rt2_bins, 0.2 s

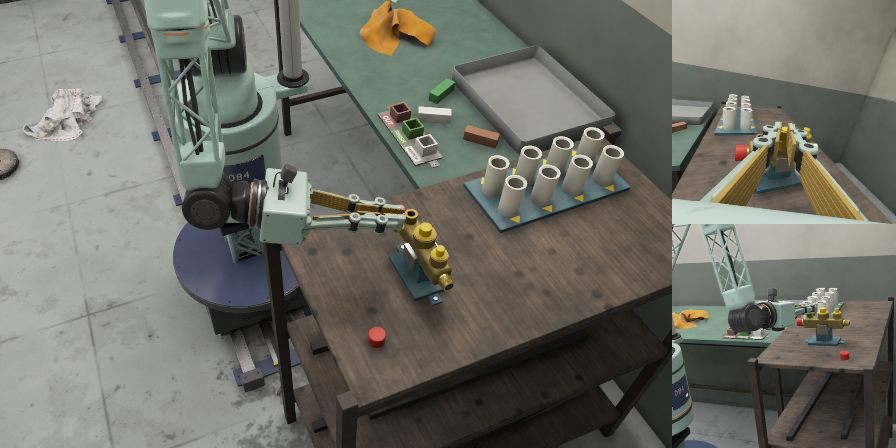R 702 147 164, 36 92 -16, 93 -36 4, 11. Base. Camera 1404 -266 1035, -62 26 -74, 39 92 0

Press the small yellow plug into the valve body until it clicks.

0 114 144 131 154 121 124 255 128 128 128
